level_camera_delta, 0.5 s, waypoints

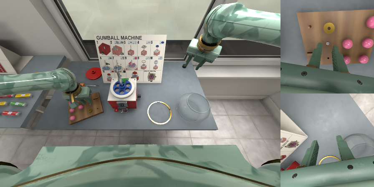R 262 334 359, 11 98 19, 87 0 -50, 42. L -312 500 233, -1 100 -1, -99 -1 -14, 24. Base. Head 0 60. Camera 558, 0 86 50, 100 0 0

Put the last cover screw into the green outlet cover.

R500500500 L499528500501499499500 B500500500
